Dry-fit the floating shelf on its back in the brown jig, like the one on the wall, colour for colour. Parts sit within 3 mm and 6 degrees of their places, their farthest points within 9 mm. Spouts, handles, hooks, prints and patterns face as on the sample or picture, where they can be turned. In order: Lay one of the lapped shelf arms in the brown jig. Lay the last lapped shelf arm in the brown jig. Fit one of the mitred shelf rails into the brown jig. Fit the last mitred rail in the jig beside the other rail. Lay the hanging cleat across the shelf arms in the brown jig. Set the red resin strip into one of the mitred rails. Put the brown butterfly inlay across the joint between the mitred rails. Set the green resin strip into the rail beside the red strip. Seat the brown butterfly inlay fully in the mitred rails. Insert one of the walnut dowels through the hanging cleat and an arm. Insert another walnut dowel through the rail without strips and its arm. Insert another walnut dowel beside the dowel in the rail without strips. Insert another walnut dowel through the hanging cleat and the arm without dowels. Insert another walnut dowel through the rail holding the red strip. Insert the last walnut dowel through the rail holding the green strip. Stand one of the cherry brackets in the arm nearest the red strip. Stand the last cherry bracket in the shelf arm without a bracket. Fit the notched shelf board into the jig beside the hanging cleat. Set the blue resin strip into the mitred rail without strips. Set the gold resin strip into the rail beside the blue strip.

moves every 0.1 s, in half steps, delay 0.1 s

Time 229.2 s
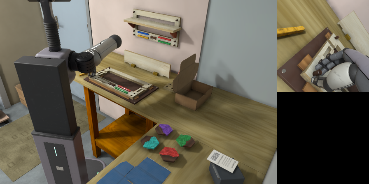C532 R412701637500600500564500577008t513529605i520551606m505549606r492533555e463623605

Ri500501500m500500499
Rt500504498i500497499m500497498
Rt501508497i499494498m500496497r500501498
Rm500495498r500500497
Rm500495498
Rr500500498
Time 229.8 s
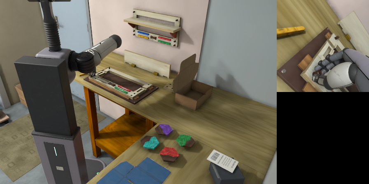C532 R412701637500600500564500577004t513531604i520549605m505548605r492534553e463623605

Rt501508497r500500498
Rt500506498i499497499m500496499
Rt500502500i500499500m500499500r500499500
Rt500499500i500501500m500501500r500500501
Rt500498500i500502500m500502500
Rt500497500i500503500m500503500
Rt500496500i500504500m500504500
Rt500494500i500506500m500508499r500500502
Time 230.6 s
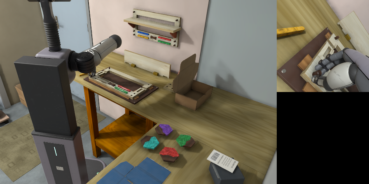C532 R412701636500600500564500577010t513529605i520552605m506550606r492534552e463623605

Rt500495500i500504500m500508499r500500503
Rm499508500
Rt500498500
Rm500506501r500500501
hold
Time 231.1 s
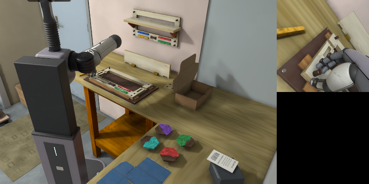C532 R412701636500600500564500577021t513523605i520556605m505557604r492534555e463623605

hold
hold
R498486501t500498500i500502500m501505501
R498472501
R498458501e510482490
R499456498m500498500
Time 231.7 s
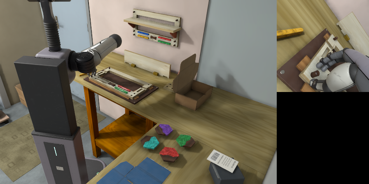C532 R412699637500600500564500577026t513521605i520558605m506562605r492533555e463622605

R499466498m500496500
hold
hold
hold
hold
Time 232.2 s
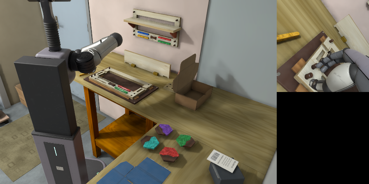C532 R412694637500600500564500577024t513521605i520558605m506558605r492533555e465619603

R521498495500504500500t500496500i500504500m500504500
R547498491500508500500t500493500i500506500m500506500
R589498484502514499500t500494500
R624496478502518499500e588500420
R648496473502522499500e602504395
R661496471502524499500e607512375
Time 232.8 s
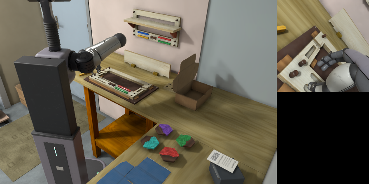C532 R424693635500600501568499573036t512515605i520564605m506564605r492533555e473618596

R666498468500524497500e598518362
R666498468500524497500e585526354
R666498468500524497500e570536347
R667498470500524497500
R667498470500524497500
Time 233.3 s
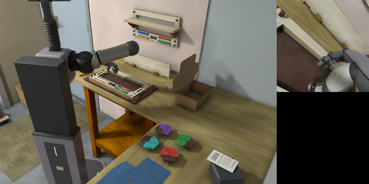C532 R460693628501600501580498560037t512515605i520564605m506564605r492533555e495624563

R667498470500526497500
R667498470502526499500
R669498468500526497500
R670498470500524497500
R670498470500524497500
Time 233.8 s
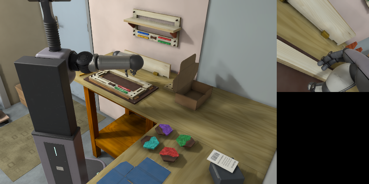C532 R494692622502600502589497545037t512515605i520564605m506564605r492533555e497635539

R670498470500524497500
R668496471500526497500
R668496471500526497500
R668496471502524496500
R668496471502524496500
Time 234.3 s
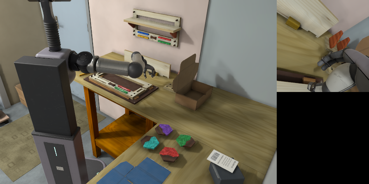C532 R525692617503600501595497531037t512515605i520564605m506564605r492533555e496638534

R668496471502524496500
R662496473500524497500
R652498476500522497500
R622504482499518496500
R590512488501514494500
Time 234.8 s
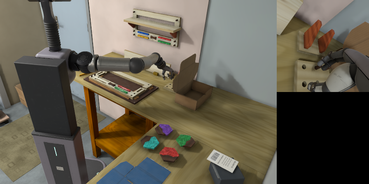C532 R558693611504600501599496515037t512515605i520564605m506564605r492533555e497633542

R551510496
hold
R507500500
hold
hold
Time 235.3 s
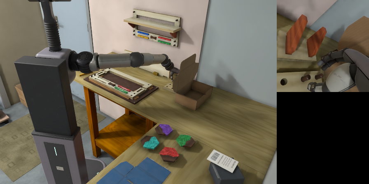C532 R570695609506600501599494509037t512515605i520564605m506564605r492533555e497630551

hold
hold
hold
R496498501
R496496501
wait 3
R497504500t500505500i500495500m500495500
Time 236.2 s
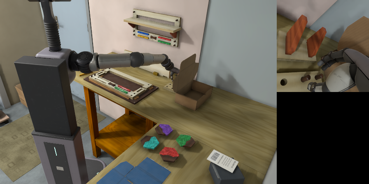C532 R570694609506600501599494509037t512515605i520564605m506564605r492533555e497630551

R497510500t500506500i500494500
R497516500t500506500m500495500
R497520500t500505500i500494500m500495500
R497526500t500504500i500494500m500495500
R497532500t500504500i500494500m500495500
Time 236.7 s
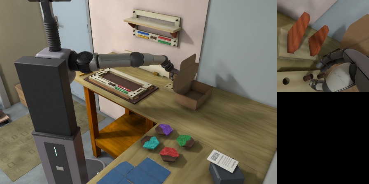C532 R570697609506600501599494509023t513521605i520557606m506557605r492533555e497630552

R497530500t500504500i499494500m500494500
R497526500t500504500i500494500m500494500
Rt500505500i500494500m500494500
Rt500505500i500494500m500494500
Rt500505500i500494500m500494500
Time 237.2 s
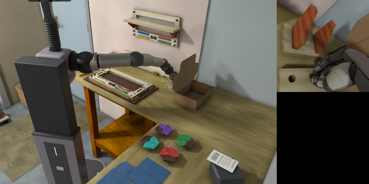C532 R570703610506600501599494509008t513527605i520548606m506549606r492533555e497631554

Rt500501499m500498499
Rt500505498i499497498m499498498
Rt501510496i498496497m499496497r500500498
Rt501512497
R497498500t501508498i499497499r500500497
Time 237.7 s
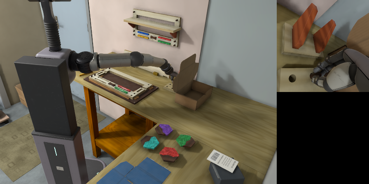C532 R570703609506600501599494509004t513529604i520545605m505547605r492534554e497631555

hold
Rr500500498
R497494500i499496498r500500498
R497480500
R497462500r500500498
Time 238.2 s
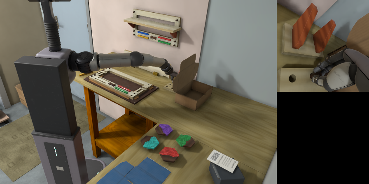C532 R570702610506600501599494509004t513530604i520545605m505547605r492534551e497631554

R492440499
R479428498
R443438496498500501500t500507498r500501498
R406456498
R376474498
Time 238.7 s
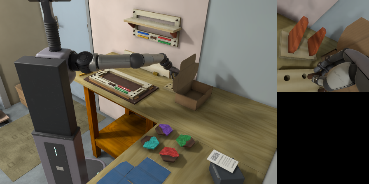C532 R563692609506600500599494509004t513529604i520545605m505547605r492534548e497632544

R358484497t500509497i499495499r500501499e493548421
R348490497t501510497m500495498
R347494496t501511496i499495498r500501499
R354498495
R366504494
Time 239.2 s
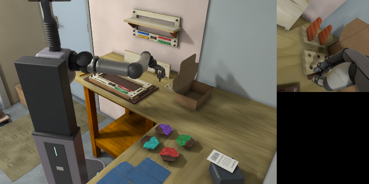C532 R538690609506600500599494509003t513530604i520545605m505547605r492536547e496639533

R396516495t501510497i498495498m499494497r500501500
R427524498
R460522499
R480514499
hold
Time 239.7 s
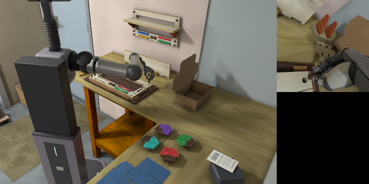C532 R521693608506600500599494509003t513530604i520545605m504547605r492537547e495641530

hold
hold
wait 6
R501506502498500501500t500510497
R503512500498502504500
R503516500
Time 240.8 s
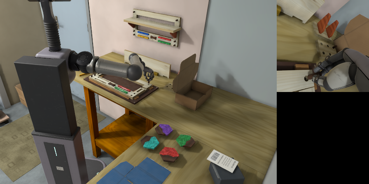C532 R521694608505600499599495509003t512530604i520545605m504547605r492537547e495640531

R500516500
R498514501498500501500
R498512501
R498512501
R497512500
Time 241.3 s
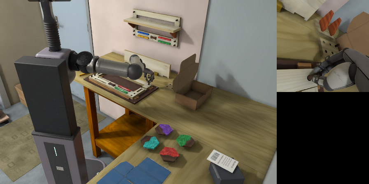C532 R521697609504600499600496509003t512530604i520545605m504547605r492537547e496640532

hold
R500508500
hold
hold
hold
R497512500t501516494i498492497m500492497
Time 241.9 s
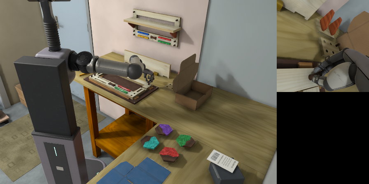C532 R521698608504600499600496509003t512530604i520545605m504547605r492537547e496639532

R494520499t502521491i498490496m500490495
R494526499m500489495
R497528500t502521491i498489495
R497530500m500488494
R498530501
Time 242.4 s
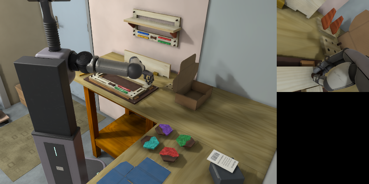C532 R521700608504600499600496508000t511532603i521542604m505548605r492537547e496639533

R498524501t503519492i497494497m499486493
Rt504519492m497487495
R498512501
R500506500
R500504500t506519492i498495498m498486494
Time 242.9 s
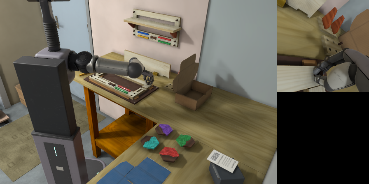C532 R520702609505600499600496509000t510532603i520540604m506549606r492537547e496639534

Rm499485492
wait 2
R500502500t503510497i499497499m499492497
R500496500t499500500i500500499m499500500
R500482500t500499500i500501500m499501500
R500468500501500502500t500498500i500503500m500502500
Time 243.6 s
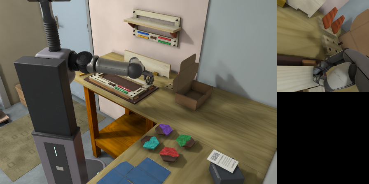C532 R521701609504600498600496509002t509531604i520541604m506550606r492537547e496639533

R499464498503500505500t501497499i500504500m500503499
R498470497505500507500t501492500i502512500m500507499r500499502
R497482495t502491501i500514501m500508500r500499504
Rt502494501m500505500r500499504
Rt502497501r500499505
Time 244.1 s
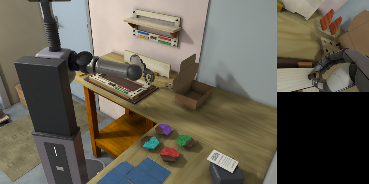C532 R521696608501600500600499508018t510524604i521552604m506556605r492536549e495641531

Rr500499504
Rr500499504
hold
Rt500506500i500497500m500496500
Ri500496500m500495500
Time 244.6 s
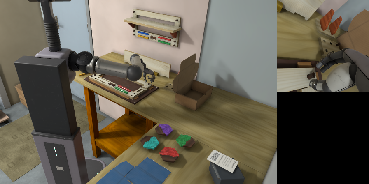C532 R521696608501600500600499509023t512522605i520557605m506557605r492534555e495641530

Rt500506500m500495500
Rt500505500i500496500m500495500
Rt500505500i500496500m500495500
Rt500505500i500496500m500495500
Rt500506500i500496500m500495500
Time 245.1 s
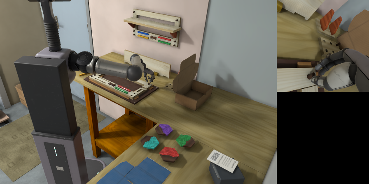C532 R521696608501600500600499509007t512530605i520551605m506549605r492534555e495641530

Rt500506500i500496500m500495500
Rt500505500i500496500m500494500
Ri500495500
Ri500495500
R498500501t500503499i499498500
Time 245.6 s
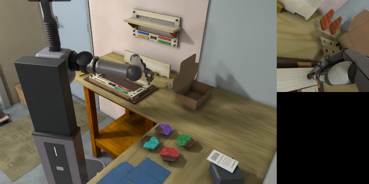C532 R521696608501600500600499509000t512535605i521544605m506543606r492534555e495641530

Rt501506498i499499499m499496498r500500499
R500502503498500501500t500505498i499500499m499497498
Rt500505498r500500498
R498504501t500505498m500497498r500500498
R498506501m500497499r500500498
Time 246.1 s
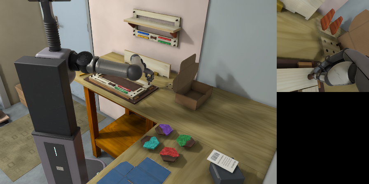C532 R521697608500600500600500509000t513537604i520545605m505543605r492534554e495640531

R498510501r500500498
R500514500
R499518498
R497524500
R497530500t501507498i500498499m500497499
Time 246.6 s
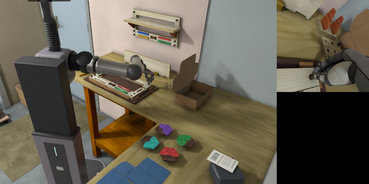C532 R521698608500600500600500509000t513536604i520545605m505541604r492534552e495640531

R499536498t501510497i500497499m500497499
hold
R500534497r500501499
R500526497t501511497i499497499m499496500
R500518497t501512496m499496499r500501498
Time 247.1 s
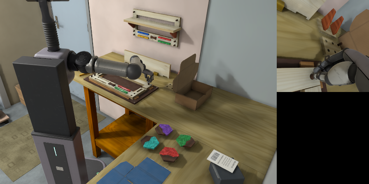C532 R520698609501600501600499509000t513537605i520544605m505541603r492535551e496640532

R500510497
R500506497t501514495i499496499m500495499r500500498
R500504497t502515494i498495498m500494498
Rt502516494r500501498
Rt501515494
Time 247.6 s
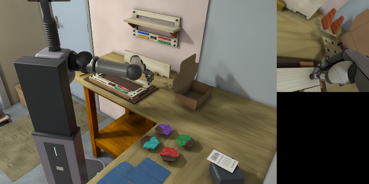C532 R521698608500600500600500509000t513537605i519543605m506541604r492535549e495640531

Rt500509497i500498499m499497499
Rt500508497r500499501
Rr500499502
R499504498m500498499
R499500498t500502499i500502500m500503500r500499503
R499494498t500491500i500509501m500511501r500499504
R499490498t499484500i501513501m501516501r500499505
R497488500t499484500i500511500m500514501r500499504
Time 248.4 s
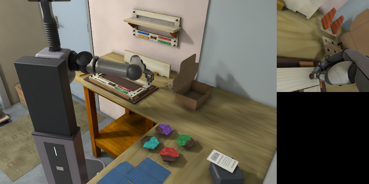C532 R521698608500600500600500509001t513535605i520549605m505547605r492534552e495640531

R494490499
R494492499
hold
hold
hold
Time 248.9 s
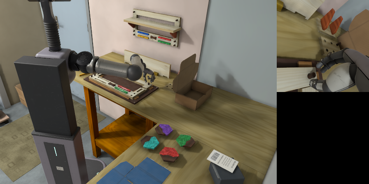C532 R520696608500600500600500509024t513521605i520558605m505558605r492533555e495641530

R506486498t500496500i500504500m500503500
R521474495t500493500i500506500m500506500
R556472485500500497500t500494500i500506500
R591476477
R622486468501500494500
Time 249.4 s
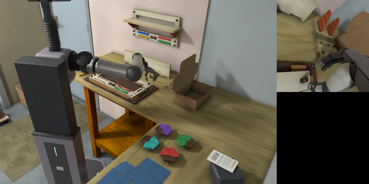C532 R528693606501600500600499509036t512515605i520564605m505564605r492533555e495642528

R639490465501500494500
R647494462500500493500
R649494461500500493500
R643496463
R632500465501498494500
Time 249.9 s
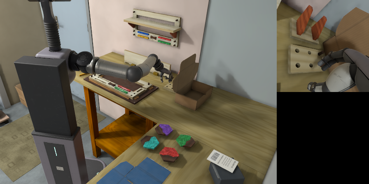C532 R553692600503600500600497509037t512515605i520564605m505564605r492533555e495642529

R605508472501500494500
R574516480501500494500
R542514487
hold
hold
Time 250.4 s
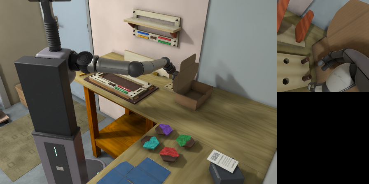C532 R571694595506600500599494509037t512515605i520564605m505564605r492533555e496637535

R500498500
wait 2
R497504500t500505500i500496500m500495500
R497510500t500506500
R497516500t500506500i500495500m500495500
R497520500t500505500i500496500m500495500
